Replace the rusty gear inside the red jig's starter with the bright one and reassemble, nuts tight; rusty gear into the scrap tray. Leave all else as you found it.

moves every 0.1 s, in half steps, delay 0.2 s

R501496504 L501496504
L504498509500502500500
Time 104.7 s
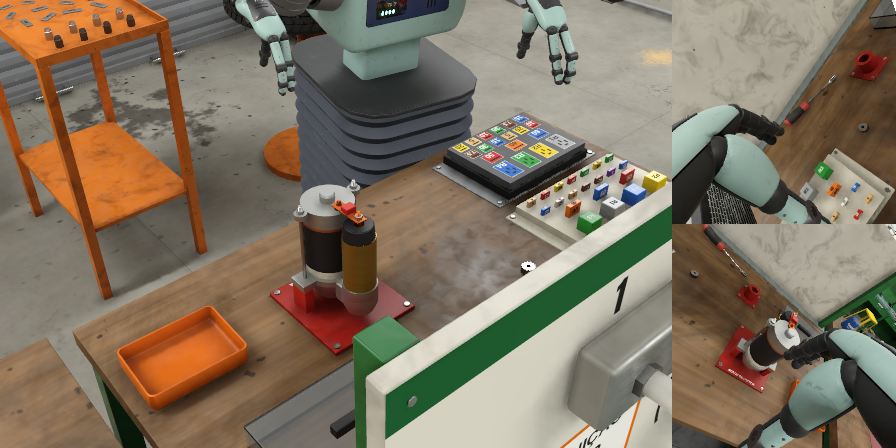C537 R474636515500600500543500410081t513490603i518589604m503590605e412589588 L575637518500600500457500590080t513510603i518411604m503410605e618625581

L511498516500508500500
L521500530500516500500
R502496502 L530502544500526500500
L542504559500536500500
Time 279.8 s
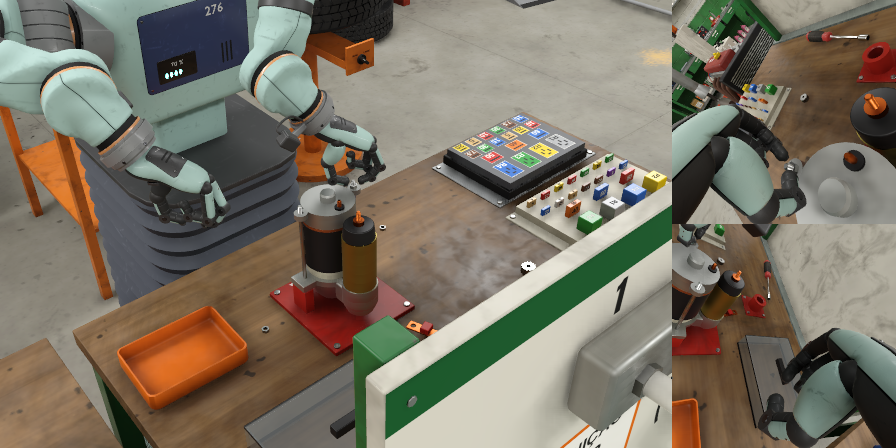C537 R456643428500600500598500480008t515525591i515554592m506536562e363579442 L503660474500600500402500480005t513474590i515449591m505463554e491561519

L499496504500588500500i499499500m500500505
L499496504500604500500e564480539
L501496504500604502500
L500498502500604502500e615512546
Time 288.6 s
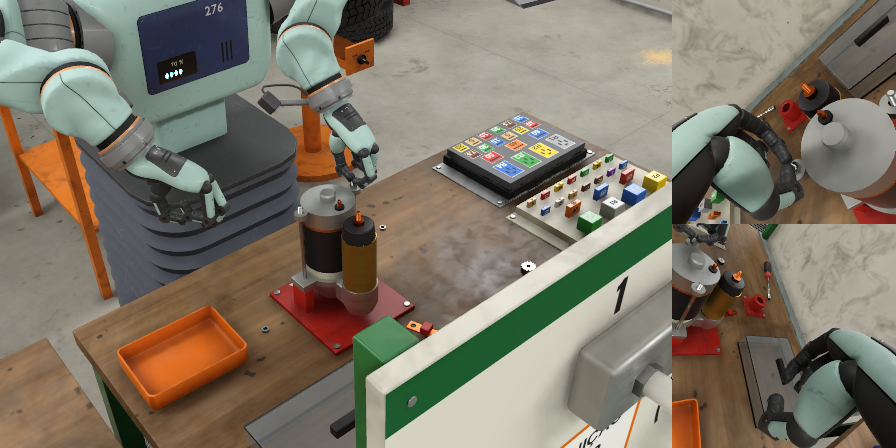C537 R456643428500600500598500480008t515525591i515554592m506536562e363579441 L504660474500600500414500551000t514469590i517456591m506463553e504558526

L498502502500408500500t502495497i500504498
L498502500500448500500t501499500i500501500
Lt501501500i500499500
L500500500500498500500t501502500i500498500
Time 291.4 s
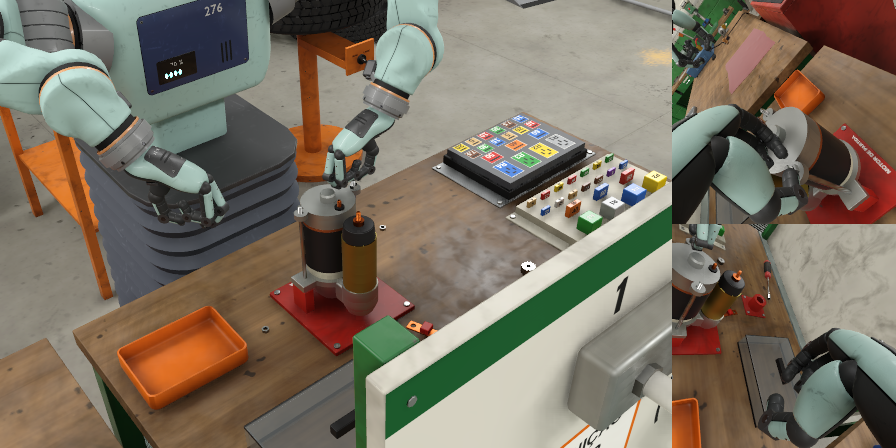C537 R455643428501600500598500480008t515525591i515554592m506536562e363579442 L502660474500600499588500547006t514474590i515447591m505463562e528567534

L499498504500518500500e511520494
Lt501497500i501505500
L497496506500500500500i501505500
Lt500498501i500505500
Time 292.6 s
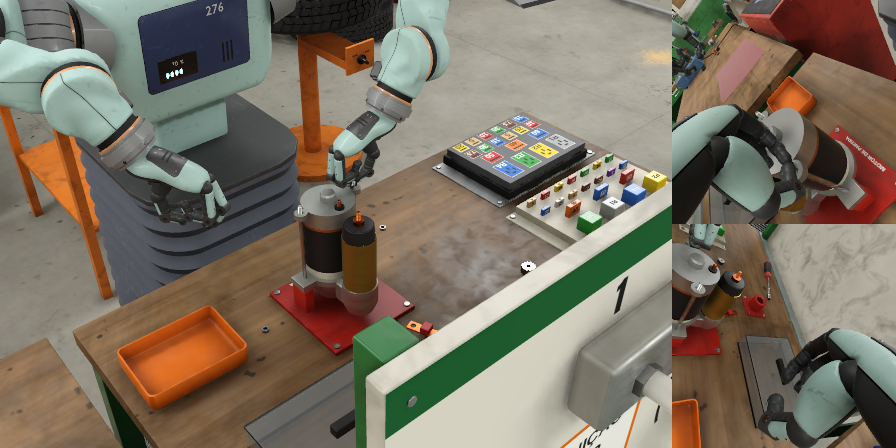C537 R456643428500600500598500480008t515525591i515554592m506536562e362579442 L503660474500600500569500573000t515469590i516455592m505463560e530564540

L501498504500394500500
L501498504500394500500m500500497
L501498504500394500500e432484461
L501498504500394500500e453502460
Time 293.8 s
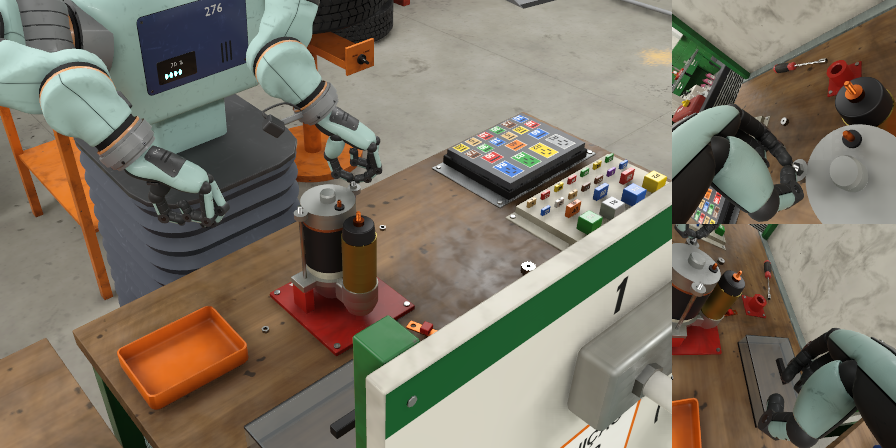C537 R455643428501600500598500480008t515525591i515554592m506536562e363579441 L504659475501600500400501494000t513470591i516457591m505462553e491560520

L498502500498498500500t501502500i500499500
Lt501503500i500497500
Lt500503500i499497500
Lt500505500i498492500m500500503
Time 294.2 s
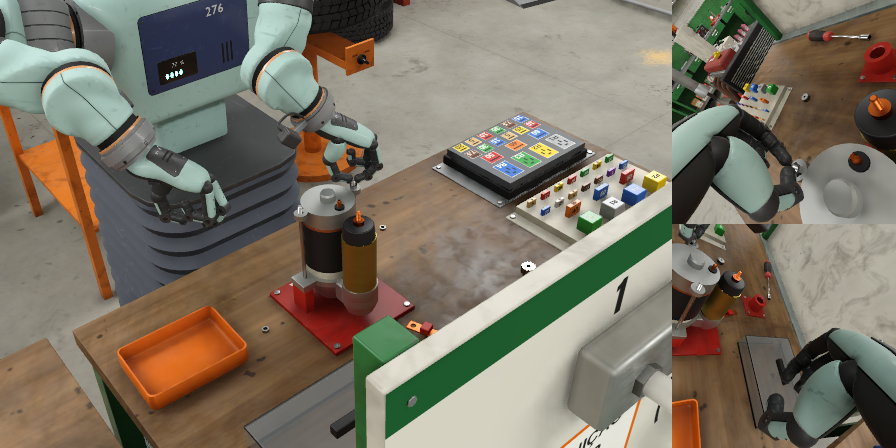C537 R456643428500600500598500480008t515525591i515554592m506536562e363579442 L503660475500600500402500479000t513471591i516456591m505463553e490561519

Lt501503500m500500505
Lt501501500i499495501m500501506
Lt501499500m500500505
L502496502500512500500m500500504
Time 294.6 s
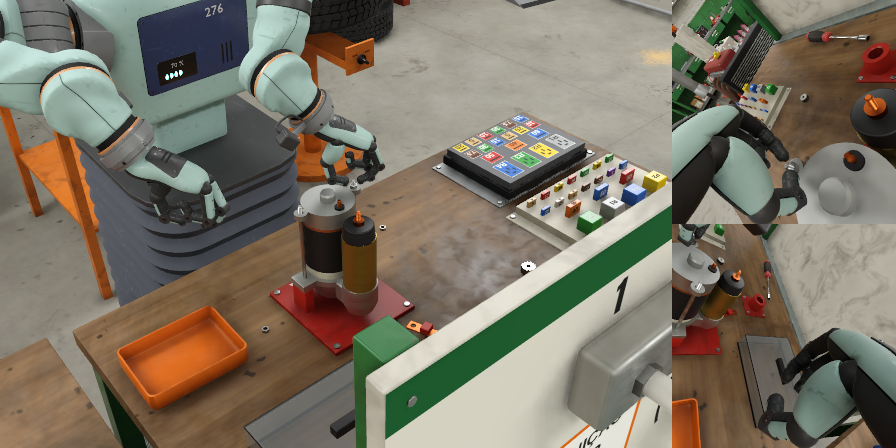C537 R455643428500600500598500480008t515525591i515554592m506536562e363579442 L503660474500600500402500480006t514475591i515448591m505464557e490561519

L502498502500552500500m500499503
L500498502500588500500
L499496504500602500500e563480534
L499498504500606500500
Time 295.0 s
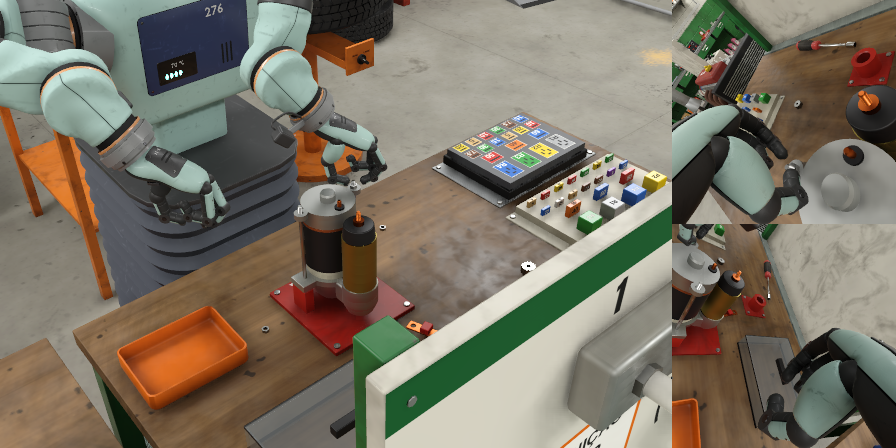C537 R455643428501600500598500480008t515525591i515554592m506536562e363579442 L503660474500600500400500506006t514474591i515447592m505464561e494558522

L499498504500606502500e628516547
L500498502500604502500
L504498501500604502500
L504498501500604500500
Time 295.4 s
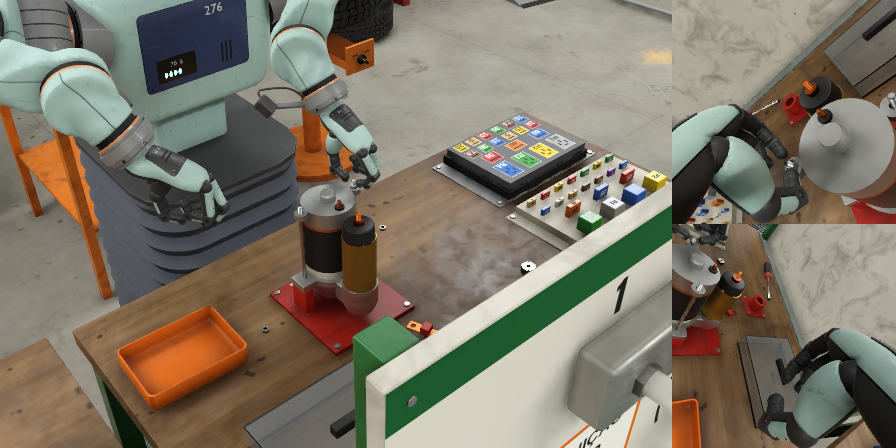C537 R455643428501600500598500480008t515525591i515554592m506536562e363579441 L503660474500600501434499575006t514474591i515447592m505463562e517559533

L502498502498604500500e562522548
L500496502498606502500
L500496500498604502500
L500496498498604502500e456482465
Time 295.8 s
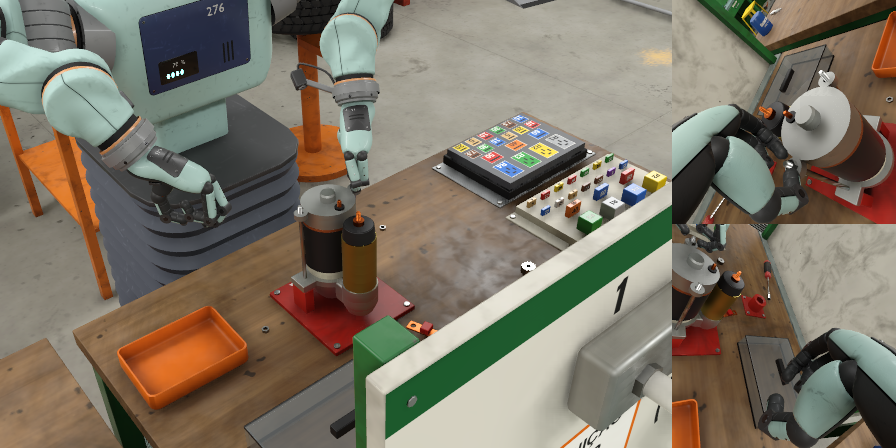C537 R456643428500600500598500480008t515525591i515554592m506536562e362579442 L503660474501600501508499600006t514474591i515447592m505463562e530563542

L500496498500604500500e477506461
L500496502502606500500e514538468
L501500504502606500500e540562473
L505500505502592500500t500497500i500504500e541566475
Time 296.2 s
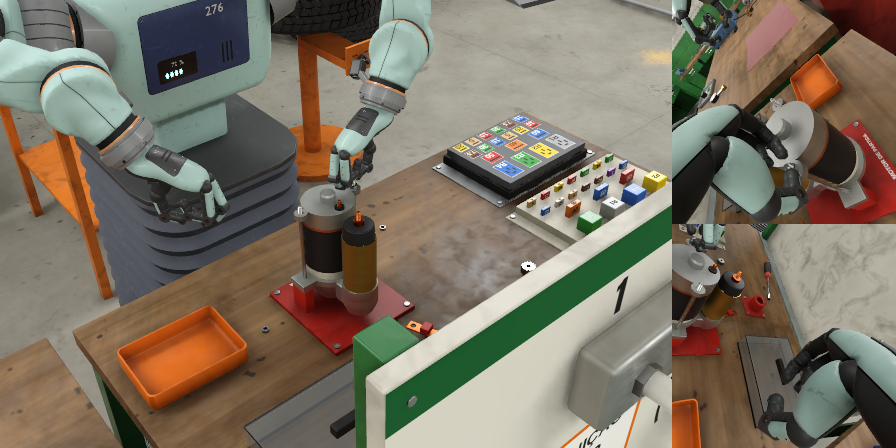C537 R455643428501600500598500480008t515525591i515554592m506536562e363579442 L502660474500600499577500564006t514474591i515447592m505463562e527564536

L503498505500552500500t500496500i501505500e525544484
L497496504500518500500t500496500i501505500
Lt500497500i501506500
Lt500497500i500505500
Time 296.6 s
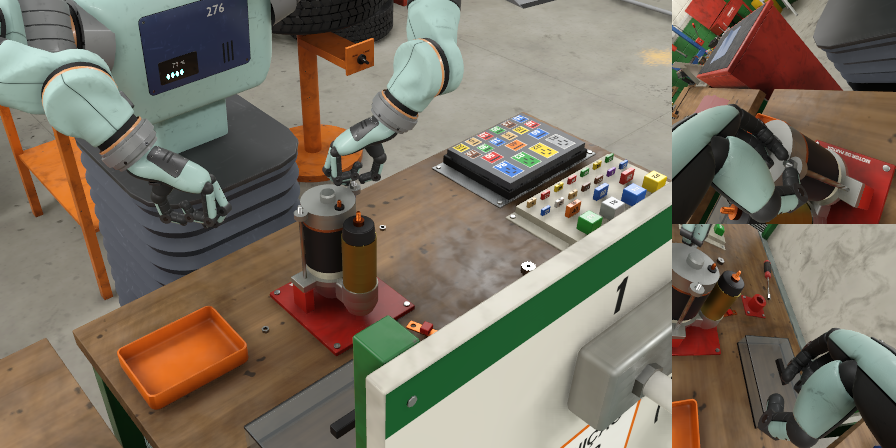C537 R456643428500600500598500480008t515525591i515554592m506536562e362579442 L503660474500600500599500516001t514471591i515451592m505463562e532573533

Lt500497500i500505499
Lt500501499i500502499
Lt501499498i501503498
Lt501497498i501505497m500500498
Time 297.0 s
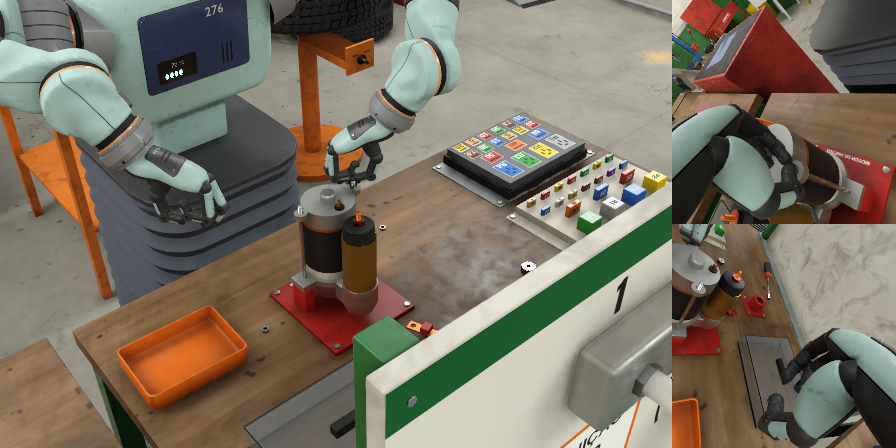C537 R455643428501600500598500480008t515525591i515554592m506536562e362579442 L502660474500600500599500515000t514469591i516455593m505463562e532573533

Lt500498500i500502499m500500499
Lt500500501i499500500m500500501
Lt500501501i500499500m500500501
Lt500502501i500498500
Lt500503500i500497500
Lt499505500i499495500
Lt500504500i499493500
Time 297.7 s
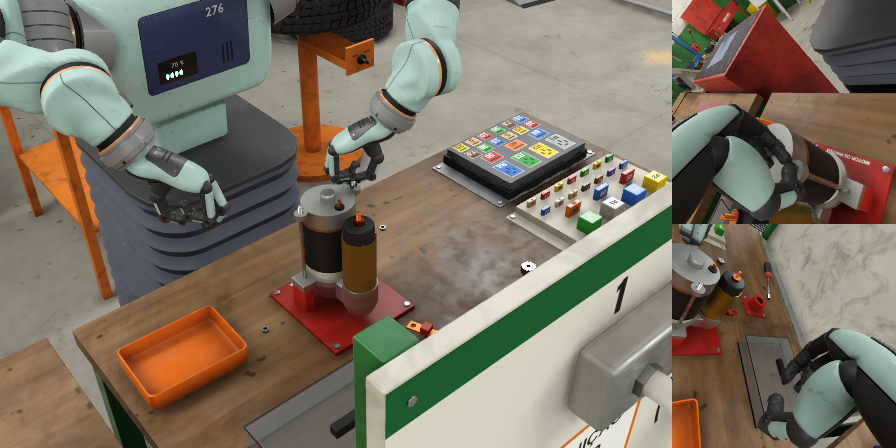C537 R456643428500600500598500480008t515525591i515554592m506536562e362579442 L503660474500600500599500515000t515470591i516453592m505463562e532573533

L499498504t500502500i499495499
Li500498499
hold
L500496502
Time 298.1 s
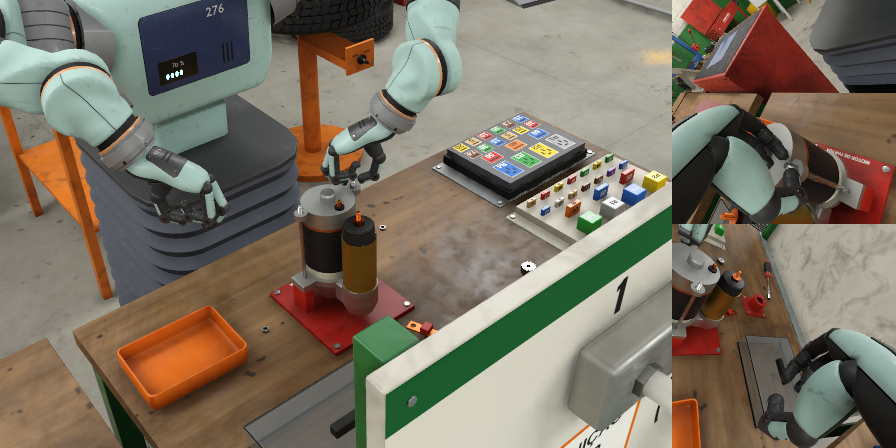C537 R456643428500600500598500480008t515525591i515554592m506536562e362579442 L503660474500600500599500515006t515474591i515447591m505463562e532573533

L500492502m500500501
L499486504
L499478504
L499474504
L502474502
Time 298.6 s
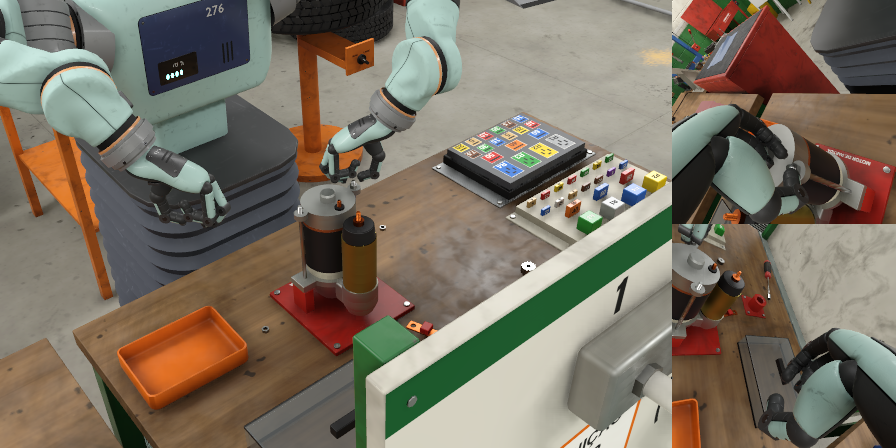C537 R456643428500600500598500480008t515525591i515554592m506536562e362579442 L502658474500600500599500515006t515474591i515447591m505463563e532572534

L502476502
L500482502
L499488504
hold
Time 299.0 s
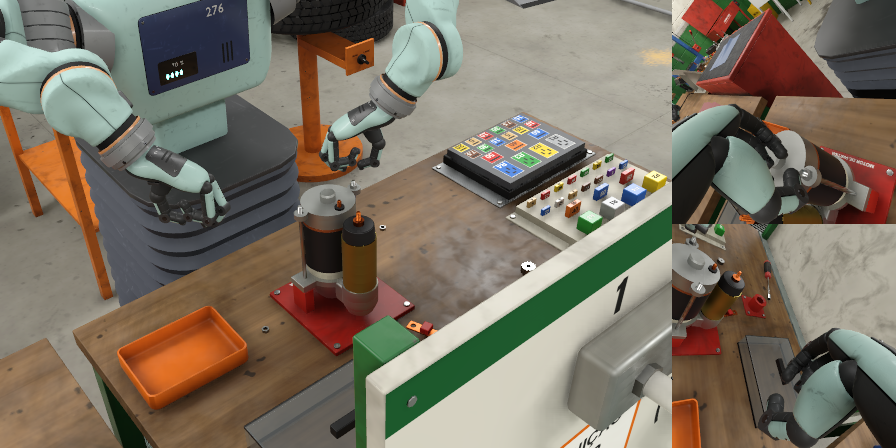C537 R456643428500600500598500480008t515525591i515554592m506536562e362579442 L503653474500600500599500515006t515474591i515447591m505463563e531569535

hold
L500500502500490500500e513508507
L502502502500478500500e519508516
L502504502500460500500
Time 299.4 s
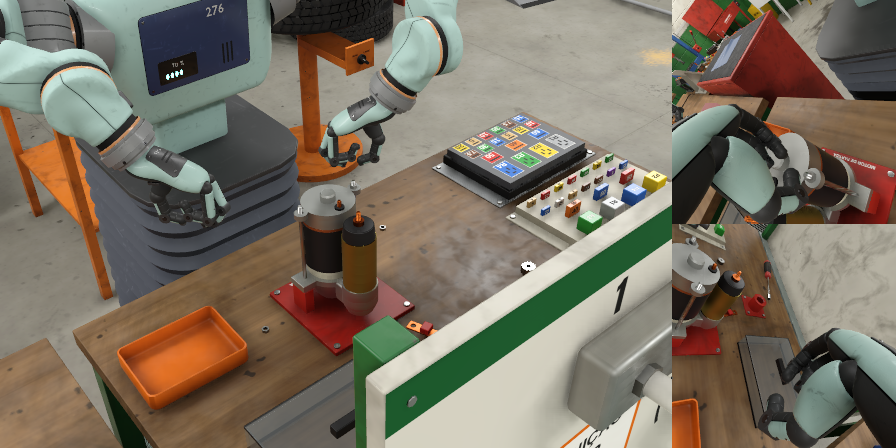C537 R456643428500600500598500480008t515525591i515554592m506536562e362579442 L503653474500600500599500516006t515474591i515447591m505463563e532570536

L501506504500442500500
L499506504498428500500
L500508502498422500500
L500514502500428500500
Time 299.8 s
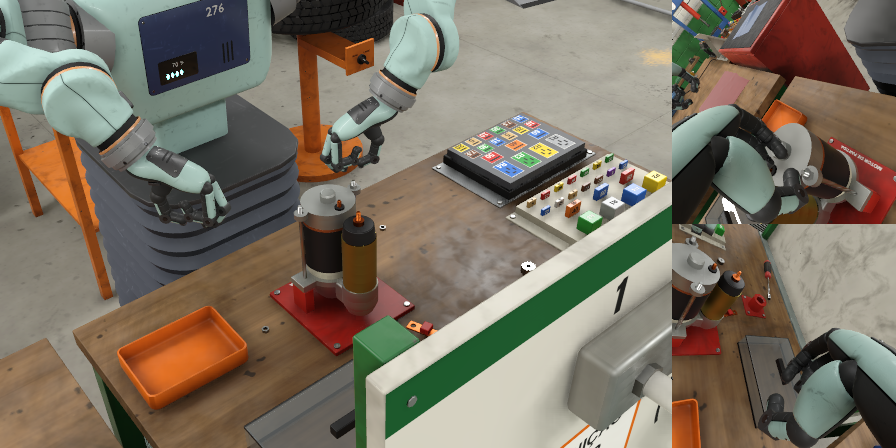C537 R456643428500600500598500480008t515525591i515554592m506536562e362579442 L503654474500600500587500550006t515474591i515447591m505463563e533566542

L502516502500440500500
L502518502500460500500
L502516502498478498500
L502512502
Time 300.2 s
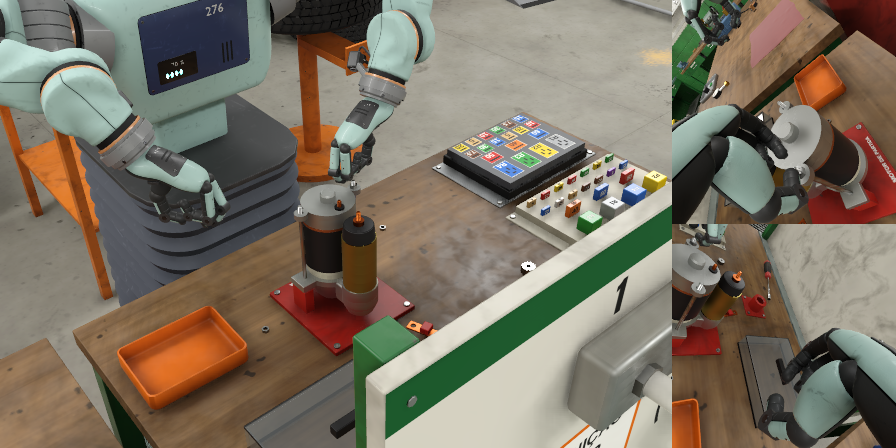C537 R455643428500600500598500480008t515525591i515554592m506536562e362579442 L503658474500600500553500585006t515474591i515447591m505463563e529562542

L500506502500498500500t500498500i500502500
Lt500495500i500505500
hold
Li501505500
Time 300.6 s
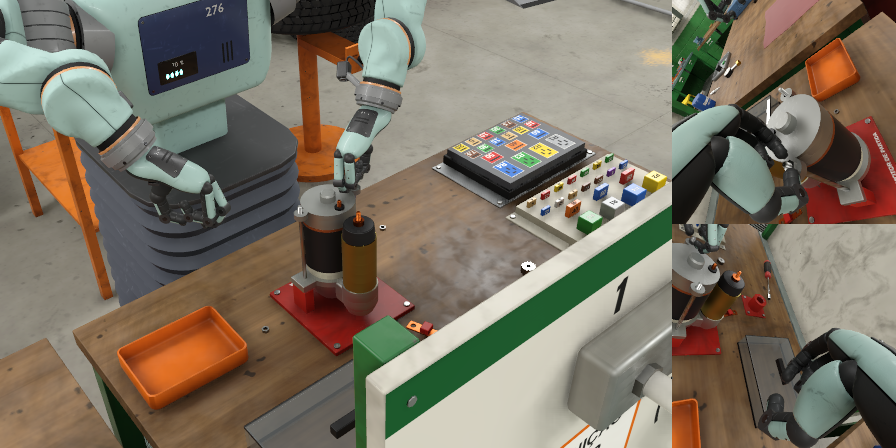C537 R456643428500600500598500480008t515525591i515554592m506536562e362579442 L503661474500600500547500588004t515473591i515448591m505463563e529563541

Lt500502500i501505500
Lt500499499i500502499
Lt501493495i501507495m500500498
Lt502487492i503511491m500500497
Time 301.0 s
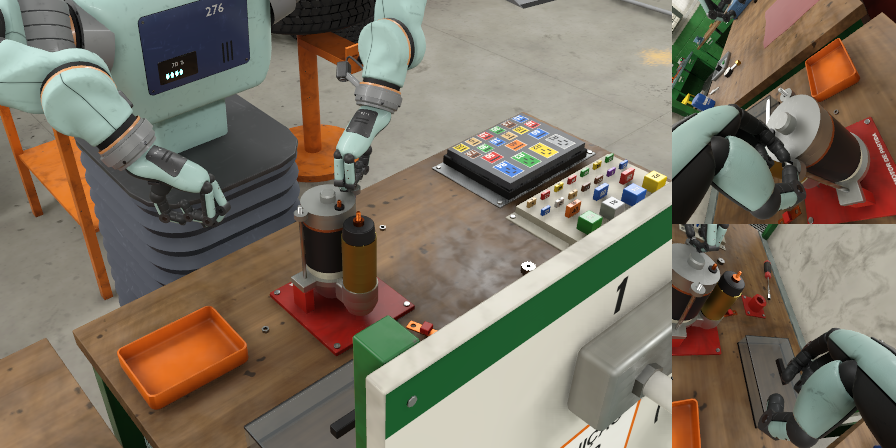C537 R456643428500600500598500480008t515525591i515554592m506536562e362579442 L503661474500600500547500588000t515471591i516452592m505463563e529563541

L501498504498494500500t502485491i503513490
L502496502500458500500i503515491m500500497
L502496502500420500500m500500497
L502496502500404500500
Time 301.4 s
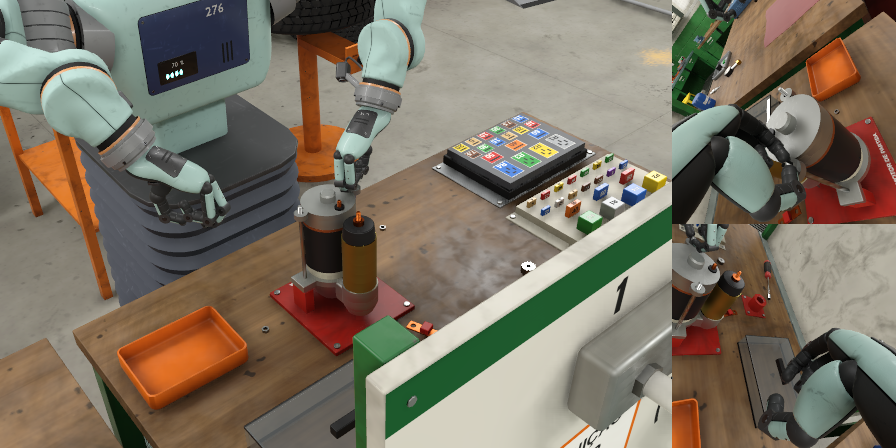C537 R456643428500600500598500480008t515525591i515554592m506536562e362579442 L503661474500600500541500591000t515471590i515452592m506463560e527561540

L502498502500402500500t502485491m500500497
L502498502498400500500e434488461
L502498502498400500500e464506465
L503498505500400500500t502484490m500500498e478518463
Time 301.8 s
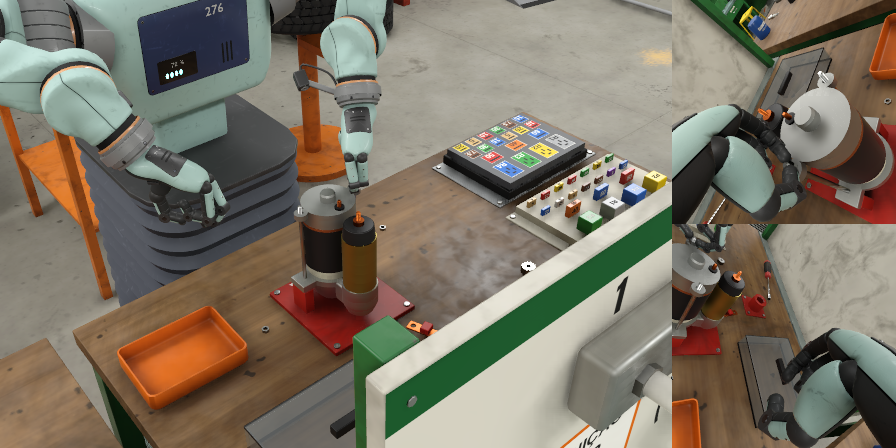C537 R455643428500600500598500480008t515525591i515554592m506536562e363579442 L503661474500600500472500596000t515471591i516453592m506463557e512555533

L501498504502400500500e461516458
L501498504502400500500
L501498504500400500500m500499498
L499498504498400500500
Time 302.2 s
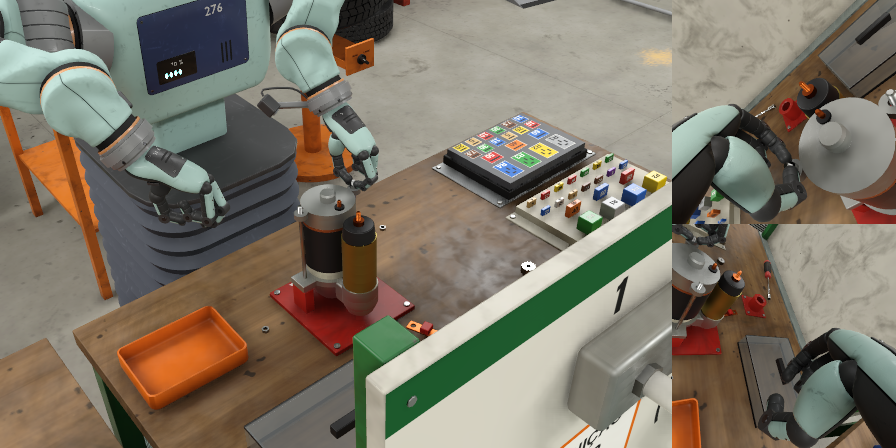C537 R456643428500600500598500480008t515525591i515554592m506536562e363579441 L503660474500600500414500550000t515471591i516454592m506463555e502558525

L499498504498408502500t501487493i501510493
L499498504498442502500t500496498i500504498m500501501
Lt500501500i500499500
Lt500502500i498498500
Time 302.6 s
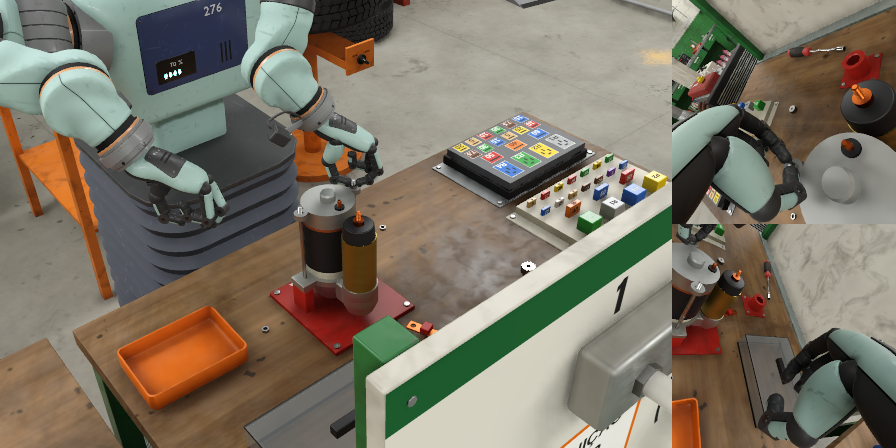C537 R455643428500600500598500480008t515525591i515554592m506536562e363578441 L503660474500600500401500484000t515471591i518454592m506462553e491561519

L499498504500500500500t500503500i499497500
Lt500503500i499497500
Lt500503500i499495500m500500503
Lt500501500i499496500m500500505
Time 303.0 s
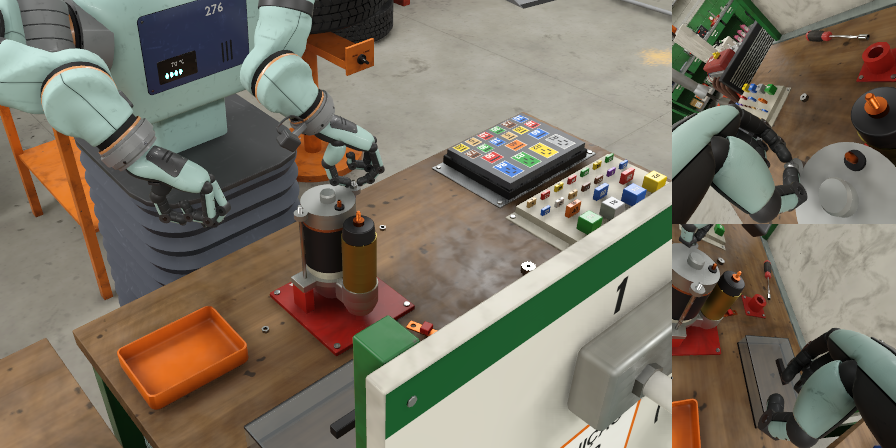C537 R456643428500600500598500480008t515525591i515554592m506536562e363579442 L503660475500600500402500480003t515473591i516452592m506463554e491561519

Lm500500505
Lt500499500m500500505
L502498502500506500500
L500496502500544500500m500500503e524492513
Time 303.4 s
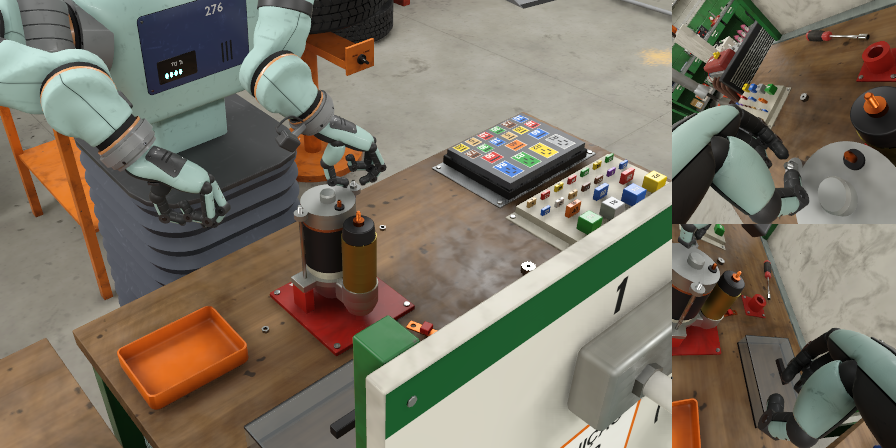C537 R456643428500600500598500480008t515525591i515554592m506536562e363579442 L503661474500600500402500480006t515475591i515448592m506464559e491561518

L500494502500584500500
L499494504500600500500
L499496504500604502500
L500498502500606502500
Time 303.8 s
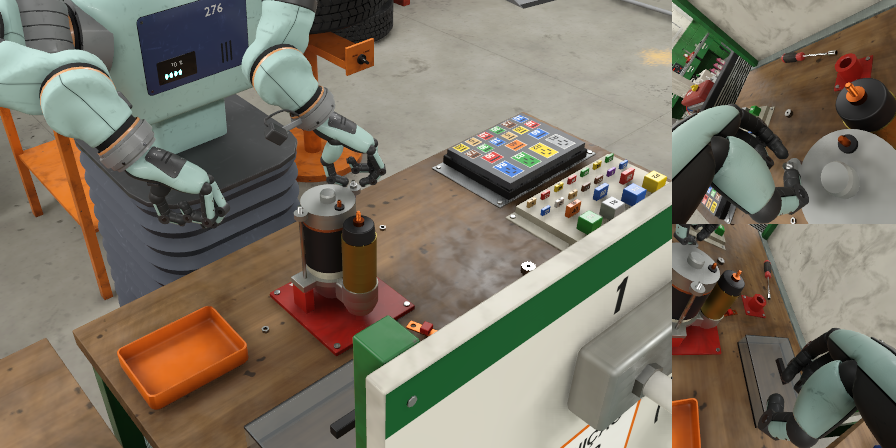C537 R455643428501600500598500480008t515525591i515554592m506536562e363579442 L503660474501600501402500522006t515474591i515447592m506464562e498558524

L502498502498606502500
L502498502498604500500
L504498503500604500500
L502498500500604500500
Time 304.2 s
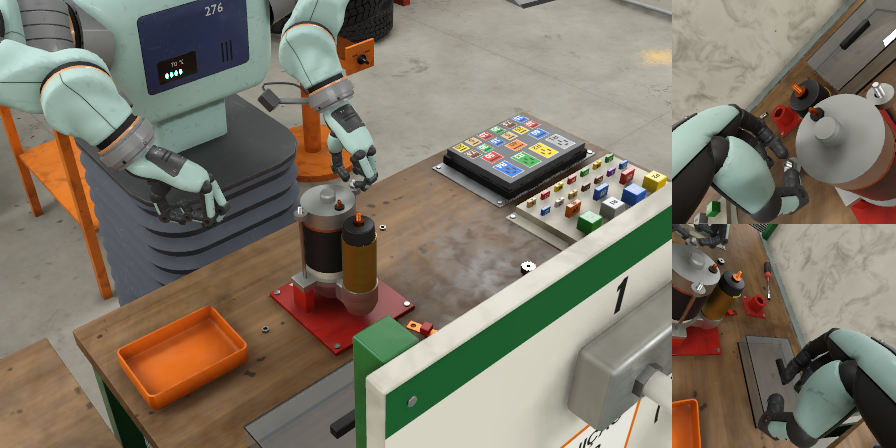C537 R456643428501600500598500480008t515525591i515554592m506536562e363579442 L503660474500600500447500585006t515474591i515447592m506464562e521560535

L502496500498604502500
L502496500498606502500
L502496498498606502500e462484473
L500498498500604500500e471504460
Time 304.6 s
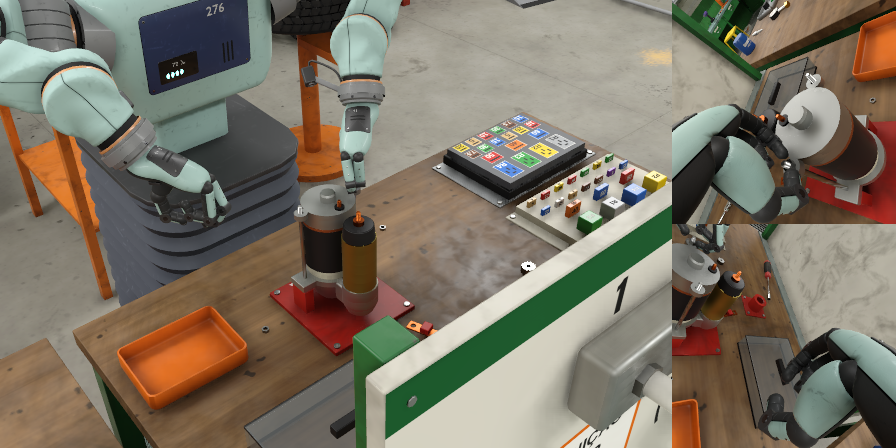C537 R456643428500600500598500480008t515525591i515554592m506536562e362579442 L503660474500600500523500597006t515474591i515447592m506464562e529562542

L498500502502604500500e505532464
L499500504502604500500e534556472
L503498505500596500500t500498500i500503500e543566476
L503498505500562500500t500495500i500506500e530550483
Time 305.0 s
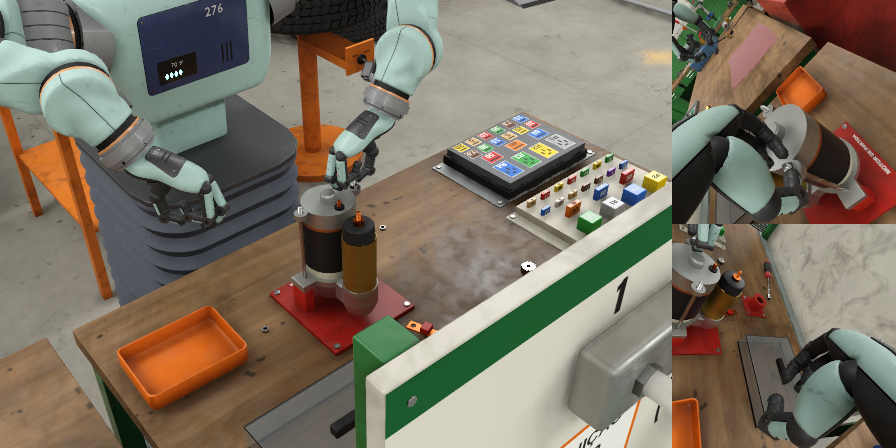C537 R455643428501600500598500480008t515525591i515554592m506536562e362579442 L502660474500600500586500551006t515474591i515447592m506464562e529567535

L499498504500524500500
Li501506500
Lt500497500i500500499
Lt500499498i501503498
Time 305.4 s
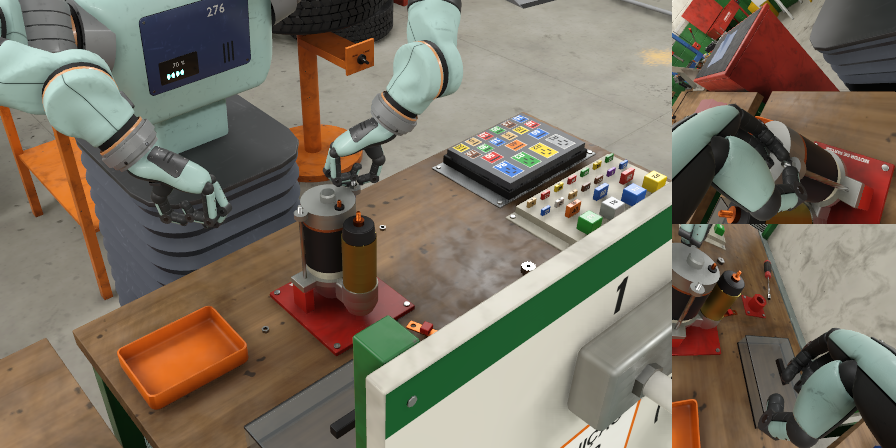C537 R456643428500600500598500480008t515525591i515554592m506536562e362579442 L503661474500600500599500515000t515470591i515451593m506464562e532573533

Lt501492495i501508495m500500498
L500498502500492500500t502488492i503513492m500500497
L502498502500456500500
L502498502500418500500t501489494i502512493m500500497
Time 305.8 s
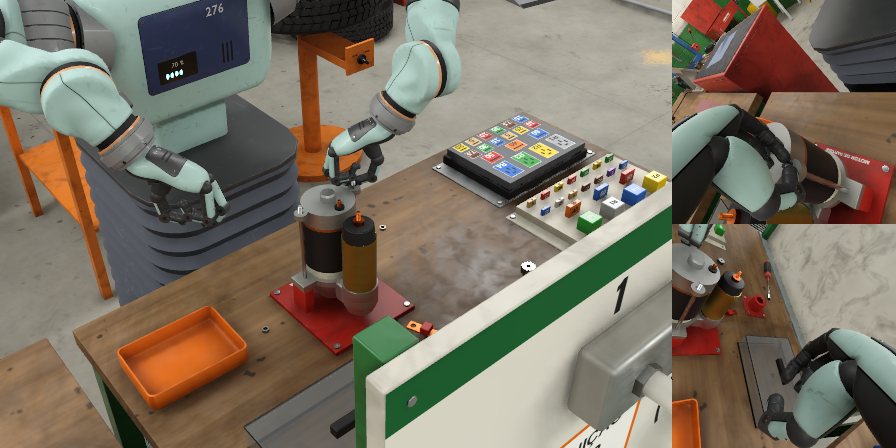C537 R456643428500600500598500480008t515525591i515554592m506536562e362579442 L502661474500600500599500516000t514471591i515452592m506464562e532573533

L502496502500398500500t501490494i502511494m500500497
L502496502500394500500t501490495
L501498504500394500500t501491495i500509495m500500497
L501498504500394500500
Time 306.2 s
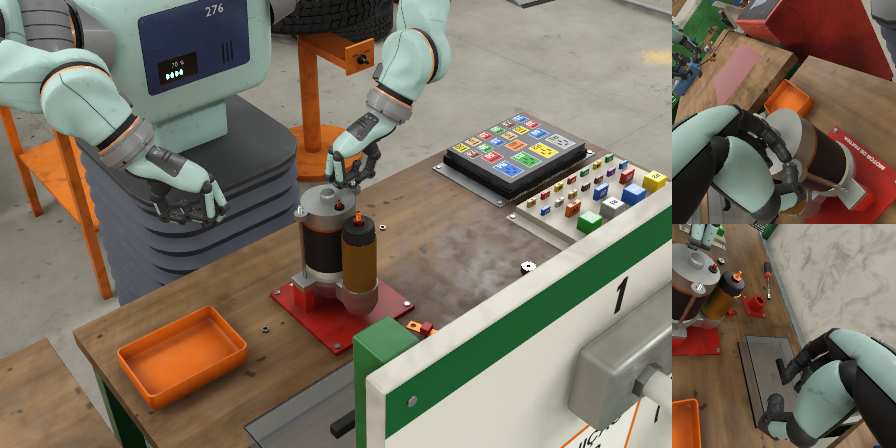C537 R456643428500600500598500480008t515525591i515554592m506536562e362579442 L503661473500600500572500570000t515471591i518453592m506463558e530565540

L501498504500394500500m500500497
L501498504500394500500
L504496503500392500500i500508495m500500498e436482461
L503496505498392500500e455498461
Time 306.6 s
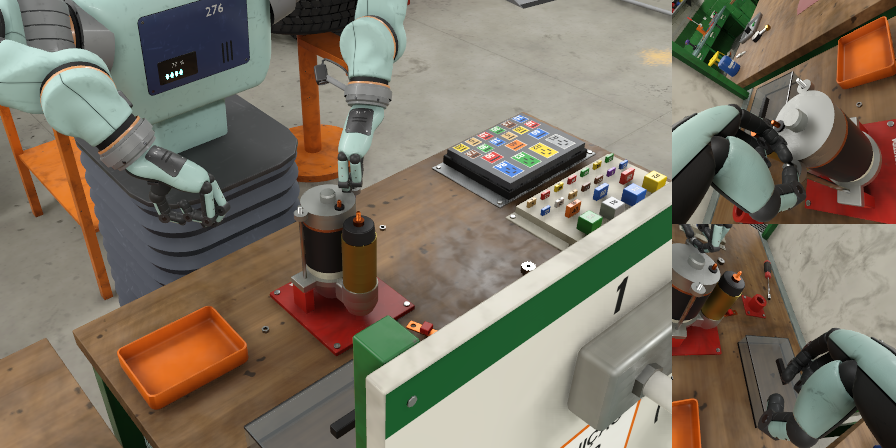C537 R455643428500600500598500480008t515525591i515554592m506536562e362579442 L503660473500600500500500600000t514471591i517453592m506463555e520558537

L503498505500394500500m500499499e469514458
L503498507502396500500e452512454
L501498506502394500500t501491495
L499498506500394498500
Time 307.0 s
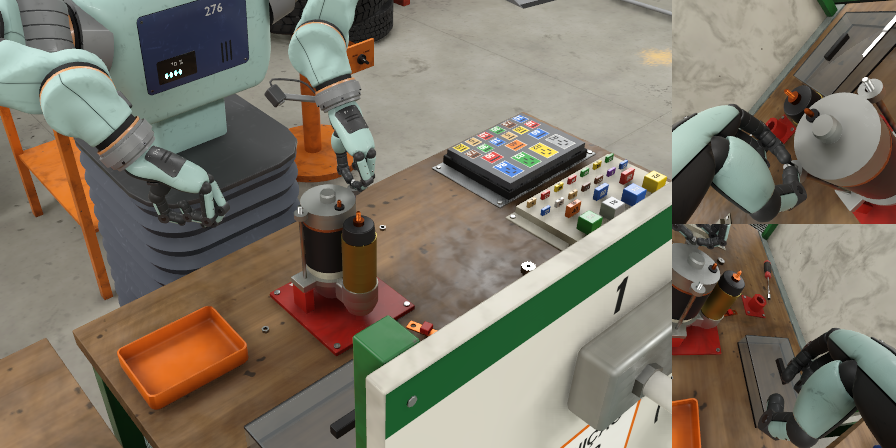C537 R455643428500600500598500480008t515525591i515554592m506536562e363579441 L503660474500600500428500569001t515472591i515454592m506463553e510558528

L499498504498394498500e427518456
L499498504498402500500t500493497i501505497
L500498502500440500500t500498499i500500501
L500498502500480500500t501501500i500498501
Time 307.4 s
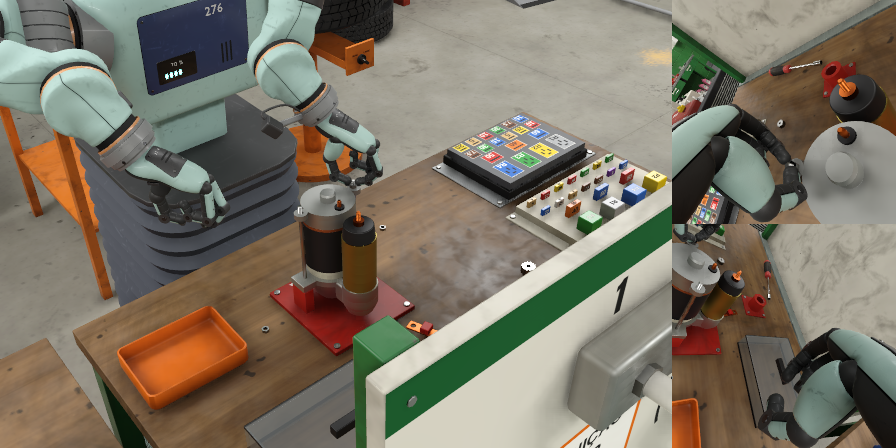C537 R455643428501600500598500480008t515525591i515554592m506536562e363579442 L503660474500600500400500497000t515471591i516456591m506463553e494561520

Lt501502500i500497501
Lt501503500i499496501
Lt500504500i499495501
Li499495500
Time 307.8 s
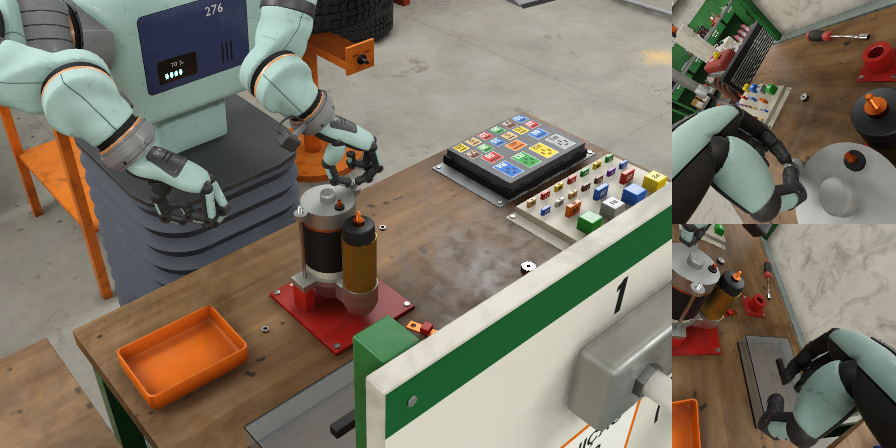C537 R456643428500600500598500480008t515525591i515554592m506536562e363579442 L503660475500600500402500480001t515472591i516454591m506463553e493562519

Lt500501500i500496500m500501504
L502498502500506500500t500499500i500497500m500500505
L502496502500544500500m500500506
L499494504500584500500m500500505
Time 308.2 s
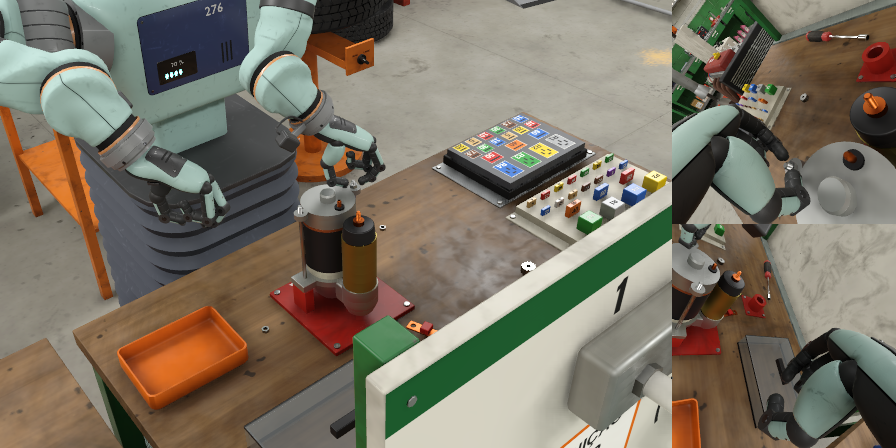C537 R455643428501600500598500480008t515525591i515554592m506536562e363579442 L503660474500600500402500481007t515475591i515448592m506463555e493562519

L499494506500600502500m499500504
L499496504500604502500m499500503e586494541
L500498502500604500500
L502498502500604500500m500500501
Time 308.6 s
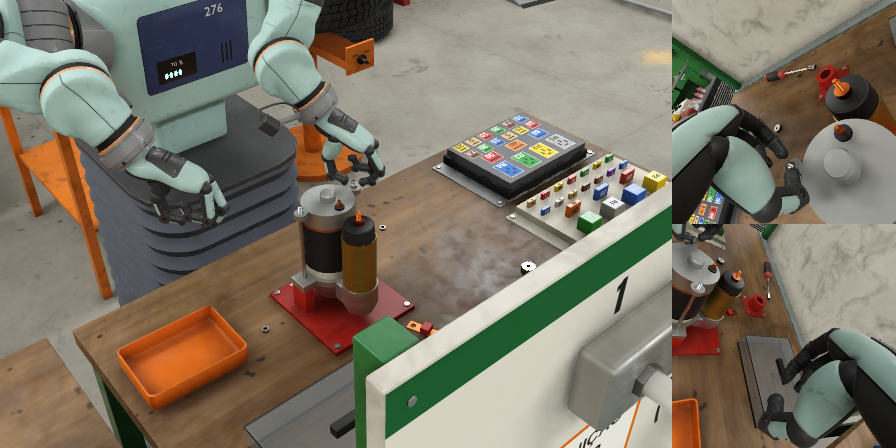C537 R455643428501600500598500480008t515525591i515554592m506536562e363579442 L503660474500600501409500540006t515474591i515447592m505463561e505558527

L502498502500606502500
L502498500498604502500e598534561
L502498500498604502500t499500500
L502498502500604500500
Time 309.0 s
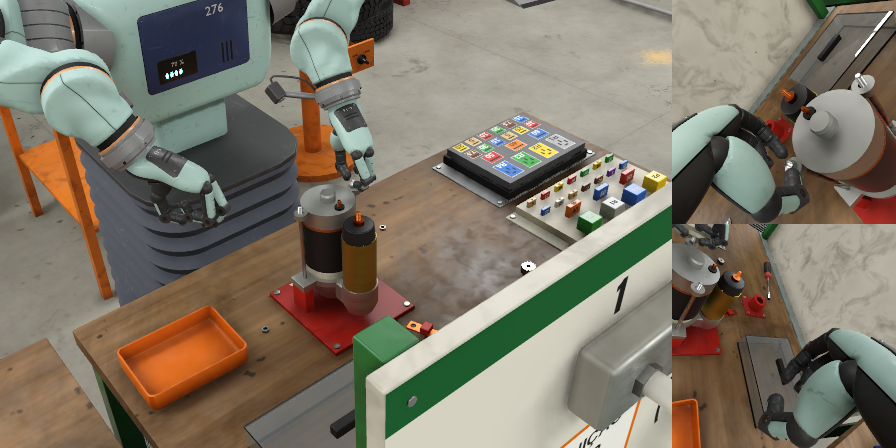C537 R456643428501600500598500480008t515525591i515554592m506536562e363579442 L503660474500600501465499594006t515474591i515447592m505463562e528563539

L500496500498606500500
L500496498498604502500e449476466
L500496498500604502500e463498456
L498500502502604500500e503530462
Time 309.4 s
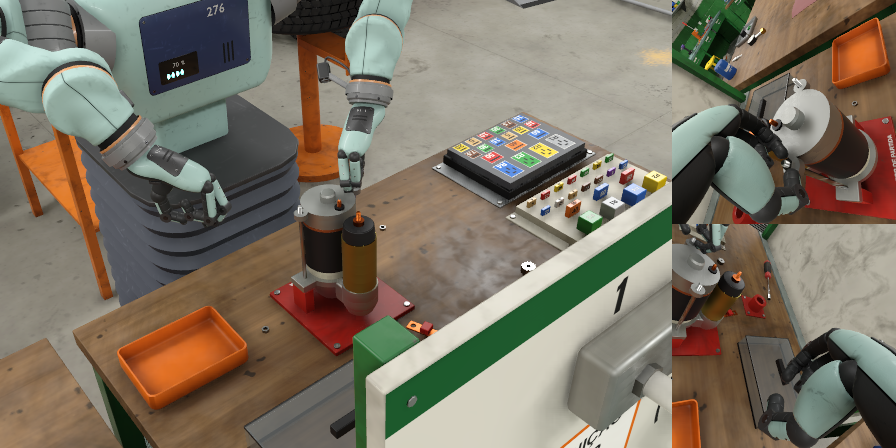C537 R456643428500600500598500480008t515525591i515554592m506536562e362579442 L503660474501600499542500591006t514474591i515447592m505463562e526561540

L499500504502606500500e534556470
L503500505502598500500t500498500i500503500e543566476
L505500505502560500500t500495500i500505500
L499498504500522500500i500505500e515524495
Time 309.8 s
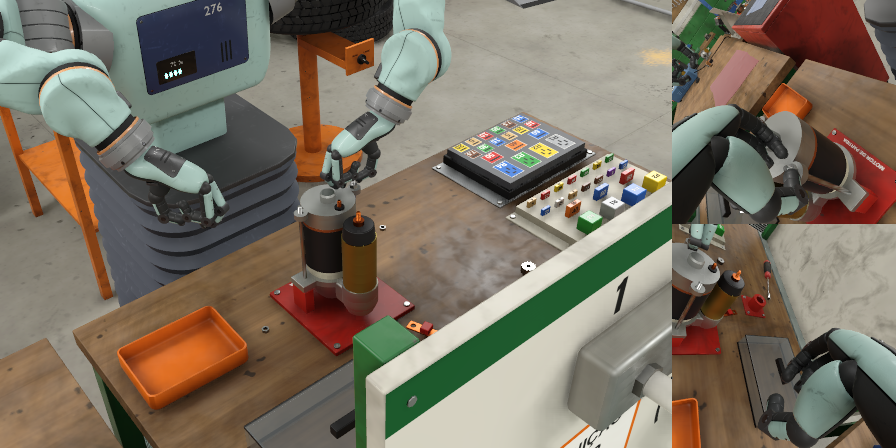C537 R455643428501600500598500480008t515525591i515554592m506536562e363579442 L502660474500600500594500533006t514474591i515447592m505463562e530570533

L495496505500506500500i500505500
Lt500497500i500500499
Lt500501499i500502499
Lt501497497i501504497m500500499
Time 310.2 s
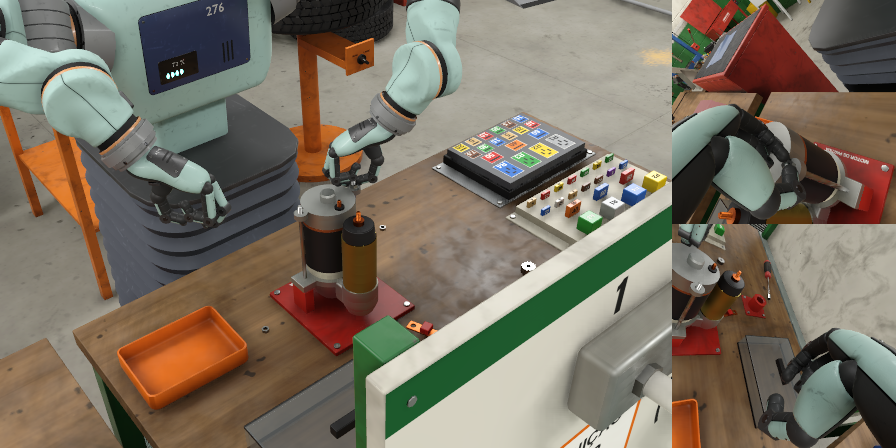C537 R456643428500600500598500480008t515525591i515554592m506536562e362579442 L503660474500600500599500515000t514470591i515452593m505463562e532573533

L500498502500492500500i501506497m500500497
L500498502500456500500t501495497i501507497e516494525
L502498502498416500500t501494497m500500497
L502496502498398500500t501492497m500500497
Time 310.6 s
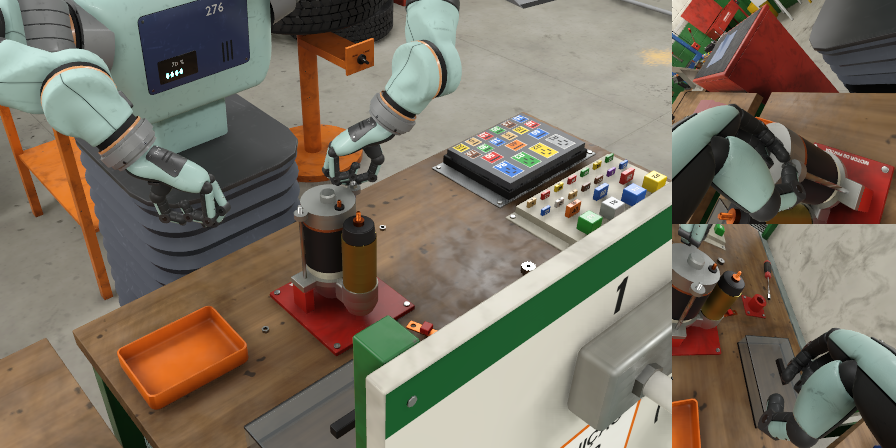C537 R456643428500600500598500480008t515525591i515554592m506536562e363579442 L502661474500600501598500522001t515471590i515452591m505463560e533572535

L502496502500394500500t501492496i502507496
L502496502500392500500i502508496m500500497
L502498502500392500500t501492496
L501498504500394500500m500500498
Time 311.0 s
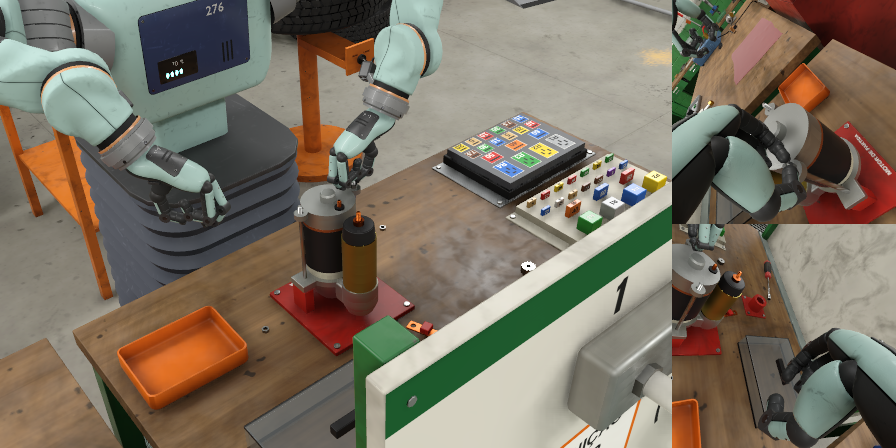C537 R456643428500600500598500480008t515525591i515554592m506536562e363579442 L503660474500600500556500583000t515471591i516452592m505463557e529563540

L501496504500394500500m500500498
L502496502500394500500e436484463
L502498502498394498500e456502461
L503498505500394498500t501491495m500499498e463512458
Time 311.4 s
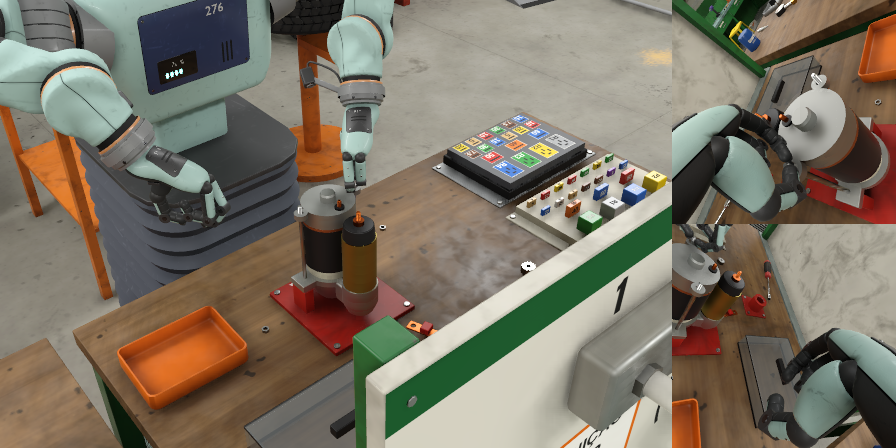C537 R455643428500600500598500480008t515525591i515554592m506536562e363579442 L503660474499600500480500598000t515471591i517453592m505463554e516556535

L501498506502394500500
L501498506502394500500e414502451
L499498504500394498500
L499498504500394498500
